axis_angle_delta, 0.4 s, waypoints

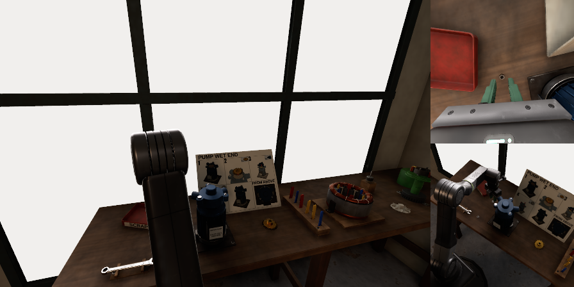R 577 110 806, 0 -1 -100, -5 -100 1, 26. Base. Camera -75 -8 1350, 95 -9 -30, -10 -100 0

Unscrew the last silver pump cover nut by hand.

position: -0.9 -1.0 10.8; rotation: 0.01 0.00 -1.00 36.1
base: 0.0 0.0 0.0
